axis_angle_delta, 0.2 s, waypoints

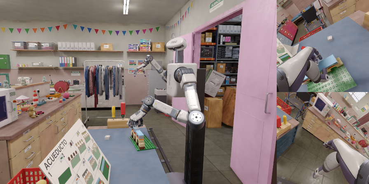R 340 -477 451, 0 0 -100, 100 0 0, 96, tips 15 -12 123, 21 106 124, 4 106 125, -13 107 122, -28 104 102. L 429 247 107, -1 -14 -99, -97 -22 4, 22, tips 17 -21 107, 17 -72 108, 7 -45 63, -10 -43 56, -22 -42 51. Base. Camera 491 1399 522, -7 -99 -13, -100 7 0

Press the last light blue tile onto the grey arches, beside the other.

right position: 0.0 0.0 0.0
left position: 0.0 0.0 0.5; rotation: 1.00 0.08 0.01 1.1; gripper: 0.4; thumb: 0.1 -1.2 0.0; index: 0.2 1.3 0.0; middle: 0.0 0.1 1.2; ring: 0.0 0.3 1.0; little: 0.1 0.3 0.9
base: 0.0 0.0 0.0
